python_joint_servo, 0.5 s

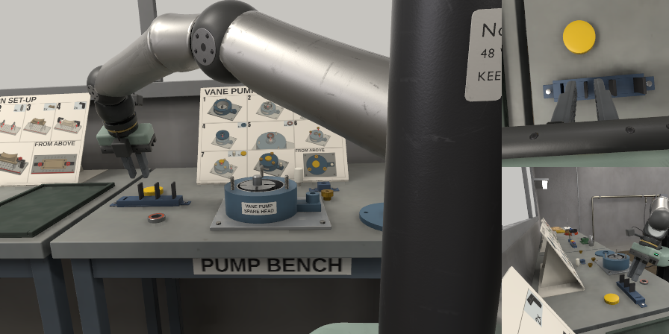R joints -56 60 -9 43 -14 62 57, 570 560 80, 44 0 -90, 0 -100 0, 21. Torso joints 477. Camera -237 225 272, 97 9 -22, 8 -100 -4
arm.servo_j([-0.971, 1.054, -0.158, 0.743, -0.252, 1.080, 1.002])
arm.gripper.move(0.021)
torso.move(0.477)

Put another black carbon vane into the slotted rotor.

arm.servo_j([-0.969, 1.064, -0.155, 0.752, -0.248, 1.059, 1.007])
